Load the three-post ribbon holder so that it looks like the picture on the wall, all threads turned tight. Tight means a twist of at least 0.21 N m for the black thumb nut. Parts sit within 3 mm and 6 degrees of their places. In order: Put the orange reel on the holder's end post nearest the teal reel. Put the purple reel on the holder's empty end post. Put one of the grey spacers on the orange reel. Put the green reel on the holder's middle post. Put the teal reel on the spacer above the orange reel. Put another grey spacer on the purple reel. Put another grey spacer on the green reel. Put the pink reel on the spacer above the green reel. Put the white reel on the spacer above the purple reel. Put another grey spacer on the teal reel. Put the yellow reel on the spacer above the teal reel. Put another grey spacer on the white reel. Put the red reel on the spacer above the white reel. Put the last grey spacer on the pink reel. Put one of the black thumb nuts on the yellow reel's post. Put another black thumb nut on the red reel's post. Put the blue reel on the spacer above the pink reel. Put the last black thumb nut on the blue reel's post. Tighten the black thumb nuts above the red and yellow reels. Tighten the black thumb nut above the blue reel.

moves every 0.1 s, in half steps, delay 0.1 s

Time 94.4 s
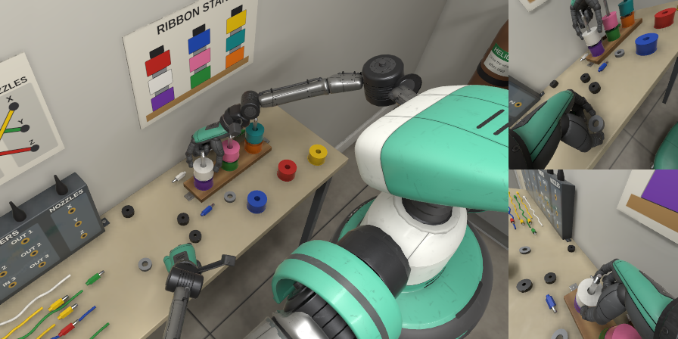C553 R482746441493593464402499518036t515512624i515581626m507545564r490542557l478541552e589675455 L481768372516599506539499408020t515477624i515429626m506457574r490460566l479461559e481685269

Rt500495500i500505500m500500502r500499501l500499501 Lt499500500i500502500
Rt500494500i500506500m500499505r500500503l501498503 Lt500496499i500506498m500500499r500500499l500500499
Ri500505500m500499507r500500504l501498505 Lt501493499i501508498m500500497r500500497l500500497
Rm500499506r500500504 Lt500493499l501500497
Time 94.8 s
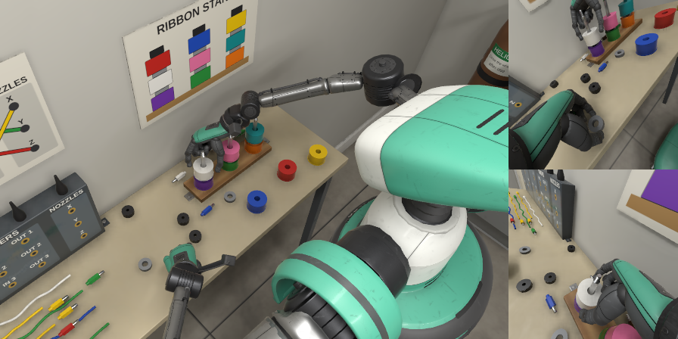C553 R482746441493593464402499518044t515506624i515587626m507544568r490542559l479540554e589675455 L481768372516599506539499408018t515477624i515431625m506457574r490460566l479461559e481685269

Rm500500505r500500503l500500503 L501502498m500500497r500500497
Rr500500502l500500503 L501492498m500500497r500500497l501499498
Rr500500502l500500502 L501480498
Rl500500502 L500480500t501493499m500500497r500500497l500500498
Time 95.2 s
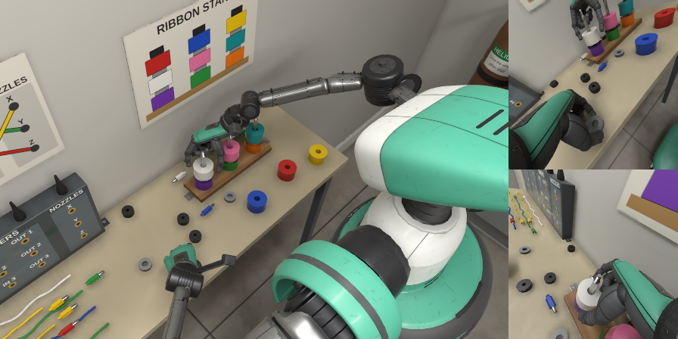C553 R482746441493593464402499518046t515505624i515589626m507544574r490542563l478539558e589675455 L482767371516599505539498408017t515476624i515432625m506456570r490460562l479460555e481685269

Rr500499501 Lm500500497r500500497l500500498
Rr500499501
Lm500500497r500499498l500499499
R500496500r500499501l501500500 L499496502
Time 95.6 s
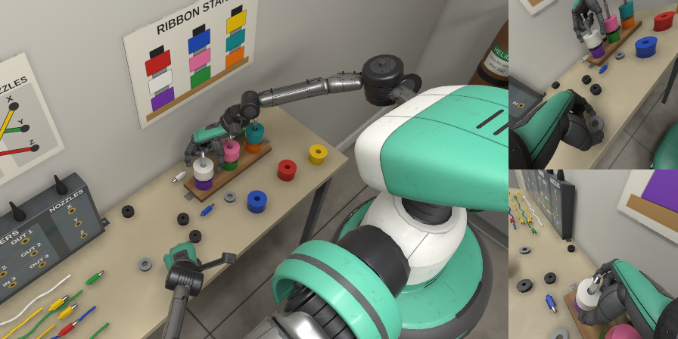C553 R482746441493593464402499518046t515505624i515589626m507544574r490541565l478539560e589675455 L482765371516598505539499408017t515476624i515432625m506456566r490460559l479460553e481684268

R502474501500502500500 L500476503500502500500
R502446501 L504454511m500499499r499499499l500499499
R508424503500504500500e517452513 L510440533
R513416503 L517438556
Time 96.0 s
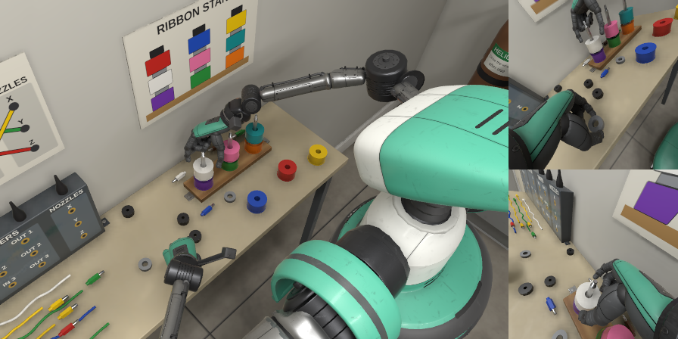C553 R482739441492593464402499519046t515505624i515589626m507544574r490540566l479539560e591673456 L482759373516599505538499407017t515476624i515432625m506456564r490459558l478459552e480682268

R522420507500504500500 L523442578
R528428509500504500500t500499500i500501500 L526448591e484556573
R537444514498504499500 L528454598e484558589
R545456517498504499500 L528454598
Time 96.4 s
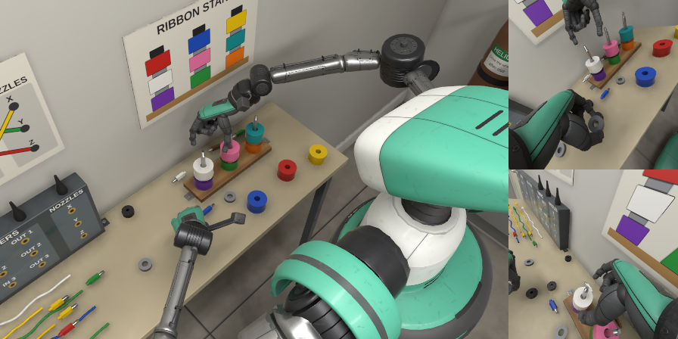C553 R487723442491593465402499522047t515504624i515589626m507544574r490540566l479539560e597663459 L486748389517598505538498407017t515476624i515432625m506455564r490459557l478459552e478690278

R555470520498504499500 L529454596
R564480522500504500500 L529454596
R573494524500504500500e572490505 L528454598
R580506524498504499500 L528454598
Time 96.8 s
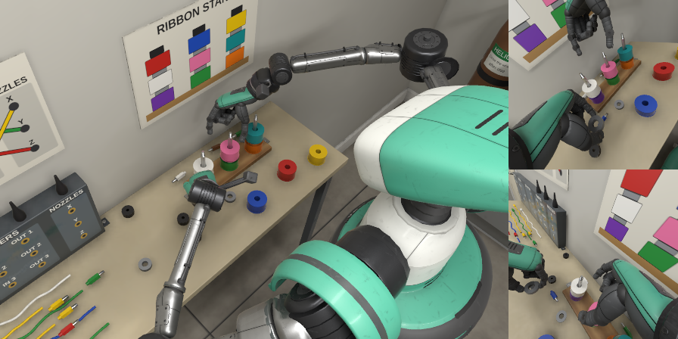C553 R498717447490593465403499525048t515504624i515589626m507544574r490540566l479539560e609660461 L492739409517598505538498407017t515476624i515432625m506455564r490459557l478459552e476700298

R589520529498504499500 L528454598
R595530531500504497500 L529454596
R600536534498504499500 L529454596
R601538533500504500500 L528454598
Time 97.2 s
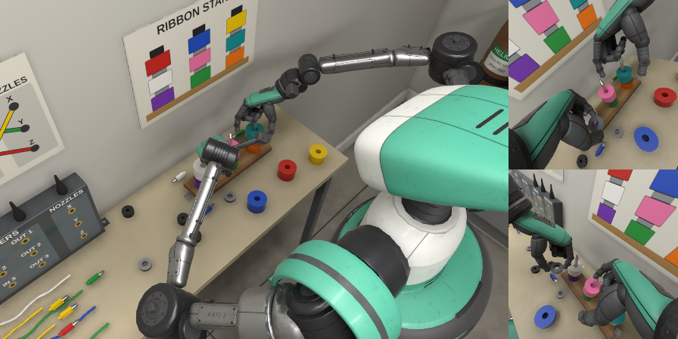C553 R517722453489593465404499528048t515504624i515589626m507544574r490540566l479539560e626661460 L498730430517598505538498407017t515476624i515432625m506455564r490459557l478459552e478702321

R601540533500506500500 L528454598
R601538533 L528452595e527464599
R601538533498504499500 L528452595e530458595
R601538533498506499500 L526454596e539454591
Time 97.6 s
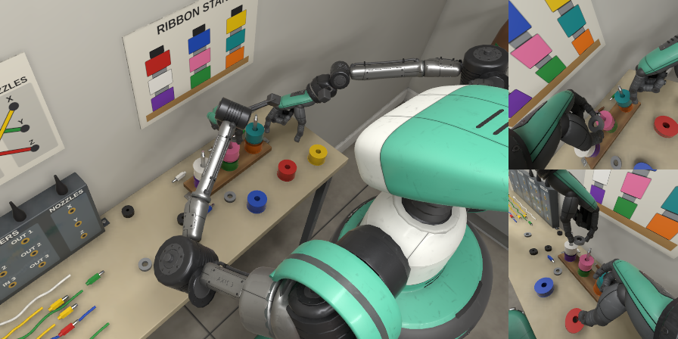C553 R538730460487593466405499532048t515504624i515589626m507544574r490540566l479539560e645664455 L504721450517599504538498407017t515476624i515432625m506455564r490459557l478459552e483697343

R601538533 L526462591
R601540533500504500500 L523476584
R592544531500504500500 L518502565
R579546526498504499500 L512526547e527484531
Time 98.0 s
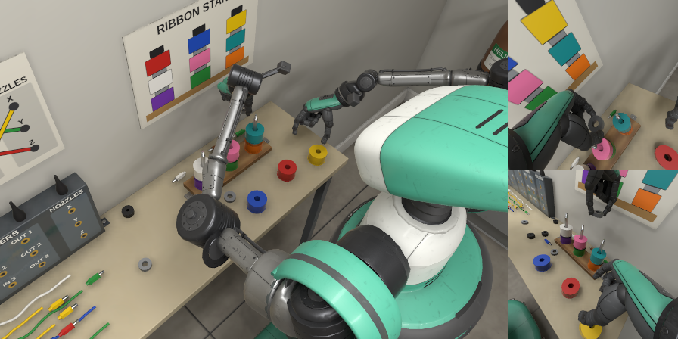C553 R558738467486593466406499535048t515504624i515589626m507544574r490540566l479539560e659665447 L509714468517599504538498407017t515476624i515432625m506455564r490459557l478459552e492687360

R551546516500504497500 L503542525e509490512
R524544508 L499542512e499494502
R506526502 L496528502e495498496
hold
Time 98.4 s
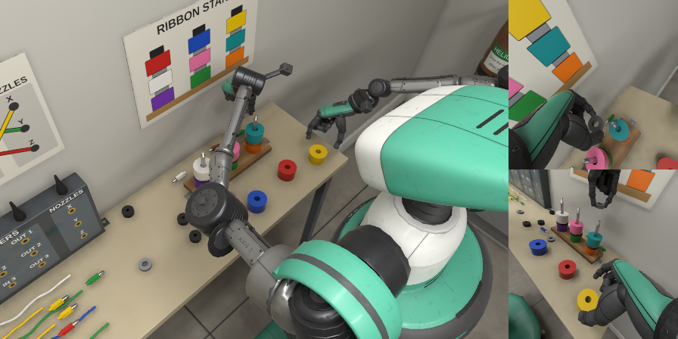C553 R567747470486593466407500537048t515504624i515589626m507544574r490540566l479539560e663665443 L510722473516599505538498407017t515476624i515432625m506455564r490459557l478459552e495685364

R502500501
hold
hold
hold
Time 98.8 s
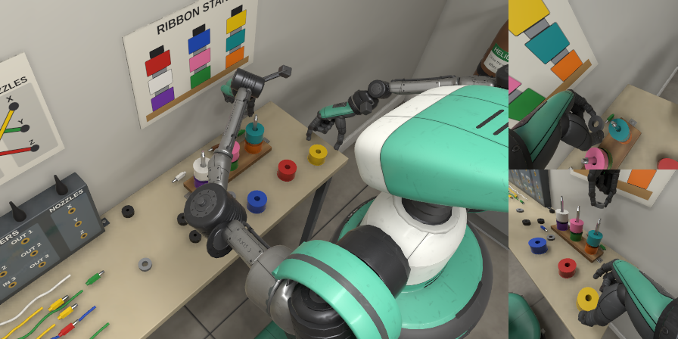C553 R568748470486593466407500537048t515504624i515589626m507544574r490540566l479539560e663665444 L510722473516599505538499407017t515476624i515432625m506455564r490459557l478459552e495685364

hold
hold
R498498499
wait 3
L519506505e505494506
L535514510e509488512
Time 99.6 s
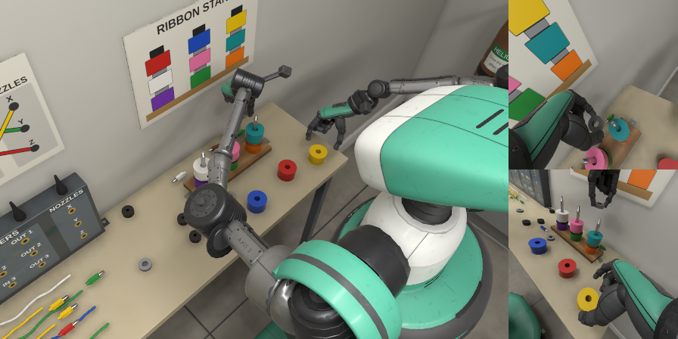C553 R567748470486593466407500537048t515504624i515589626m507544574r490540566l479539560e663665444 L510722473516599505538499408017t515476624i515432625m506455564r490459557l478459552e495685364

L540522511e509484515
L529524508e507486511
L518526503e502488507
R498502499 L504530501e498488503
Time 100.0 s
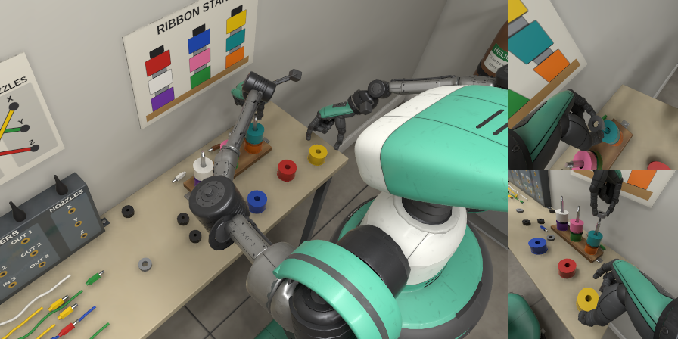C553 R568748470486593466407500537048t515504624i515589626m507544574r490540566l479539560e663665444 L517727475516599505538499407017t515476624i515432625m506455564r490459557l478459552e497682366

R497522500 L498534499e496490502
R496540505500500503500 L498534499e499494502
R498554506 L500542500e503504500
R499556504t500503500i500498500 L500550500
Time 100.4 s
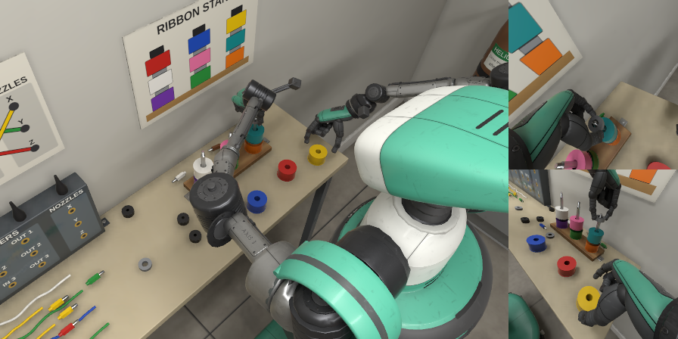C553 R567753471485593466407499537048t515504624i515589626m507544574r490540566l479539560e661666445 L517734475516599505538499407017t515476624i515432625m506455564r490459557l478459552e496680367

R499546502 L501548498
R500532500t500508500i500494500m500500498r500500498l500500498 L498536499
R501516498t499500500i500501500m499500500r501500500l501500500 L498520499
Rt500504500i500496500r500500499l500500499
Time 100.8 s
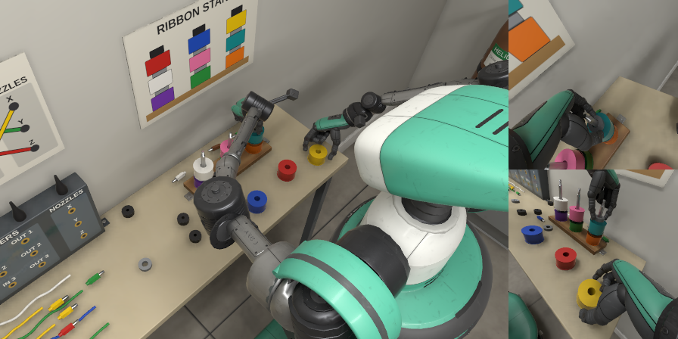C553 R567762471485593466407499537041t515509624i515585626m507544573r490540565l479539559e656668448 L517743475516599505538499407017t515476624i515432625m506455564r490459557l478459552e498683367

R500500500t500499500i500500499m500500501r500500501l500500501
Rt500502500i500499500 Lt500495499i500505499r500499500
Rt500504500i500495500 L500500500t500498500i500502500
Lt500501500i500499500r500501500
Rt500504500 Lt500502500i500499500r500501500
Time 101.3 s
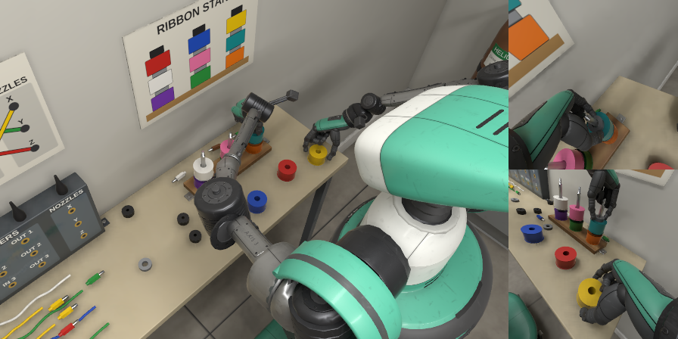C553 R567762471485593466407499537038t515511624i515584625m506544574r490540566l479539560e656669448 L517743475516599505538499407018t515476624i515431625m506455564r490458557l478459552e498684367

Rt500499500i500499500 Lt500502500i500498500
Rt500504500i500495500l500500499 Lt500503500i500498500
Rt501507500i501493500m500500497r500500497l501500497 Lt500506500i500494500m500500502r500500501l500501501
Lt500508500i500492500m500501505r500500503l501502503
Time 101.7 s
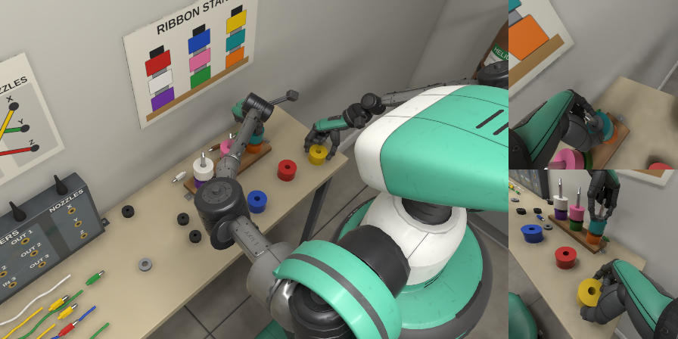C553 R567762471485593466407499537035t515512624i515580626m506544574r490540566l479539559e656669448 L517743475516599505538499407022t515479624i515429625m506455564r490459557l478459552e498684367

Rt501508499i501493499m500500497r500500497l501500497 Lt500505500i500492500m500501507r500501503l500501503
Rt500508499i500492499m500500497r500500497l500500498 Lt500502500i500496500m500501507l501502503
Rm500500497l500500498 Li500499500m500500505r500500502l501502503
Rm500500497r500500497l500501498 Lt500499500i500502500r500500502l501501503
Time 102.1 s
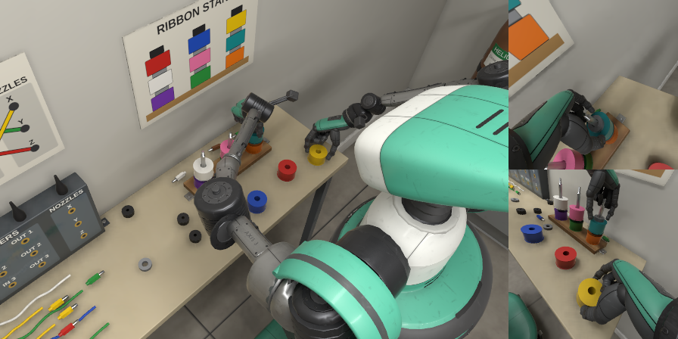C553 R567762471485593466407499537034t515513624i515580625m506544569r490540561l479539555e656669448 L517743475516599505538499407031t515485624i515421625m506457572r490460561l479461556e498684367

Lr500500502
Rm500500497r500501498l500501498 Li500501500m500500501r500500502
Lr500500502l500500501
R500494500 L500496500r500500502
R497476500m500501499r500501499l500501499 L500476497500492500500r500500502l500499501
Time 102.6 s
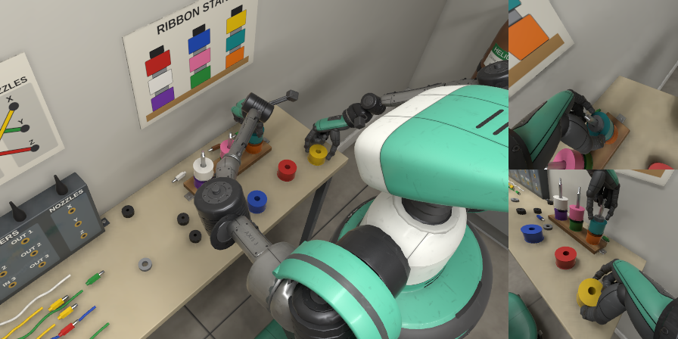C553 R567762471485593466407499537034t515513624i515579625m506544565r490541559l479540553e656669448 L517743475516599505538499407030t515484624i515422625m506457574r490460564l479462558e498684367

R490452503 L499450494500484500500
R474434508 L499430489500476500500
R456424511 L496426482500470500500t500501500
R437426519 L492432474500466500500e478466493
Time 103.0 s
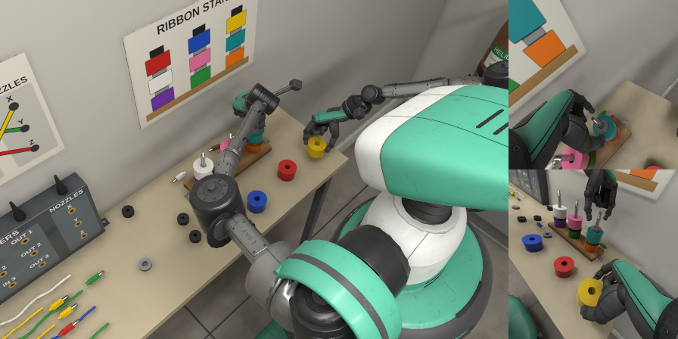C553 R563752472485593466407499537034t515513624i515579625m506545564r490542558l478541552e658667447 L517733473515599508549499413030t515484624i515422625m506457574r490460566l479461559e496681366

R424428522498498499500e461490528 L486446466500464500500
R420432524e450486532 L483460457497464500500
R419430526 L482472448497462500500
R419432523501500498500 L479486438499462502500
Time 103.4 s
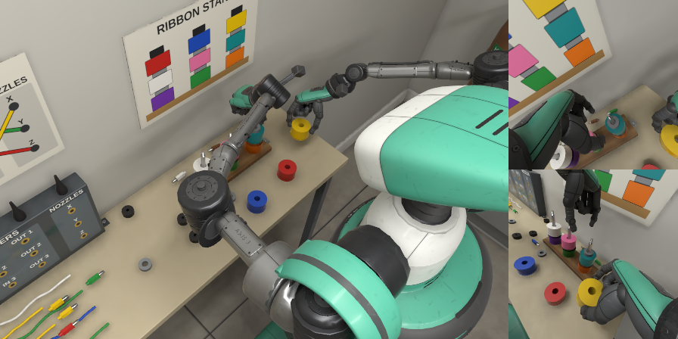C553 R548738477486593465407499537034t515513624i515579625m506545564r490542558l478541552e651665452 L514722466513599511570499428030t515485624i515422625m506457574r490460566l479461559e491675364

R420430521 L476494433500462500500
R422430523 L476502430498462499500
R423434524 L476504430498462499500
R428448520 L477510434497462500500e481506475
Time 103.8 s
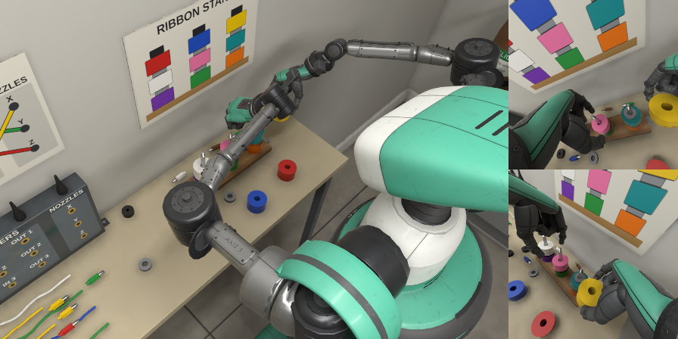C553 R532723481486593466407500536034t515513624i515579625m506545564r490542558l478541552e639662457 L509721453509598515586500450030t515485624i515422625m506457574r490460566l479461559e485676358

R441466517 L479514438497460500500e486506482
R463494512 L483520444497460500500
R484518505 L485528448497462500500
R494518501 L487532455499462502500
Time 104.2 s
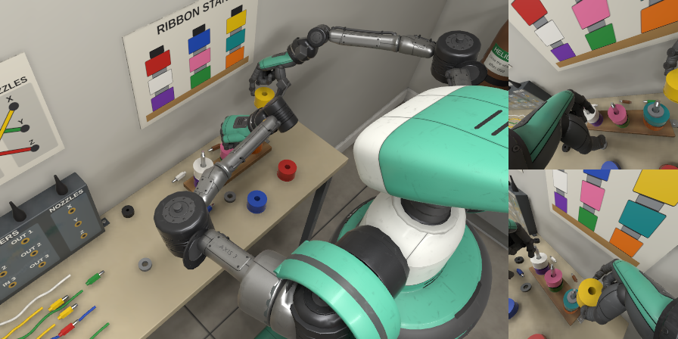C553 R522719484487593466407500536034t515513624i515579625m506545564r490542558l478541552e628660460 L505724441504598517597500475030t515485624i515422625m506457574r490460566l479461559e482678354

L486540459499460502500
L489548466498460499500
L491554473498462499500
L493560479497462500500e521530509
